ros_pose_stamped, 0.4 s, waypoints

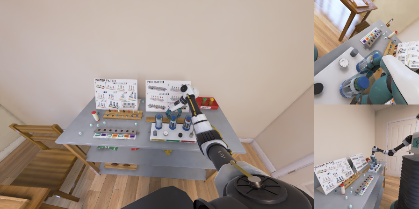R 519 -349 154, -1 -1 -100, 27 96 -1, 52, tips 15 12 124, 24 80 125, 6 78 126, -10 41 66, -21 39 60. Base. Head -22 40. Camera 72 -36 723, 71 -29 -65, -38 -93 0
pose: {position: {x: 0.5193, y: -0.3485, z: 0.1543}, orientation: {x: -0.138, y: -0.990, z: 0.004, w: 0.002}}
gripper: {position: 0.0523}
thumb: {thumb_x: 0.0146, thumb_y: 0.0118, thumb_z: 0.1242}
index: {index_x: 0.0236, index_y: 0.0800, index_z: 0.1255}
middle: {middle_x: 0.0063, middle_y: 0.0783, middle_z: 0.1256}
ring: {ring_x: -0.0098, ring_y: 0.0405, ring_z: 0.0662}
little: {little_x: -0.0214, little_y: 0.0388, little_z: 0.0596}
base: {forward: 0.0000, left: 0.0000, turn_left: 0.000}
head: {pan: -0.386, tilt: 0.698}

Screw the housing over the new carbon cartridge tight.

pose: {position: {x: 0.5178, y: -0.3493, z: 0.1540}, orientation: {x: -0.545, y: -0.838, z: 0.001, w: 0.000}}
gripper: {position: 0.0335}
thumb: {thumb_x: 0.0180, thumb_y: 0.0505, thumb_z: 0.1149}
index: {index_x: 0.0219, index_y: 0.0593, index_z: 0.1220}
middle: {middle_x: 0.0052, middle_y: 0.0583, middle_z: 0.1200}
ring: {ring_x: -0.0097, ring_y: 0.0406, ring_z: 0.0610}
little: {little_x: -0.0204, little_y: 0.0404, little_z: 0.0548}
base: {forward: 0.0000, left: 0.0001, turn_left: 0.000}
head: {pan: -0.387, tilt: 0.698}
